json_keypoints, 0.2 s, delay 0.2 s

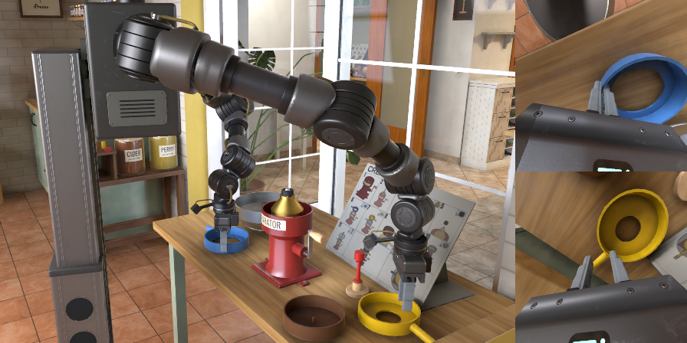R 592 -350 96, 0 0 -100, 32 95 0, 32. L 284 178 26, 0 0 -100, 28 96 0, 2. Base. Camera 28 -1229 678, 24 93 -28, 97 -25 0
{"right": {"points": [591.5, -350.5, 216.2, 583.2, -374.9, 96.2, 600.0, -326.1, 96.2]}, "left": {"points": [284.2, 177.8, 145.6, 287.0, 188.4, 25.5, 280.8, 167.0, 25.6]}, "base": [0.0, 0.0, 0.000]}

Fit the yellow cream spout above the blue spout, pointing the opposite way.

{"right": {"points": [591.5, -350.6, 216.1, 583.3, -375.0, 96.1, 600.1, -326.1, 96.2]}, "left": {"points": [284.4, 177.7, 165.4, 287.0, 187.4, 45.4, 281.3, 167.8, 45.5]}}
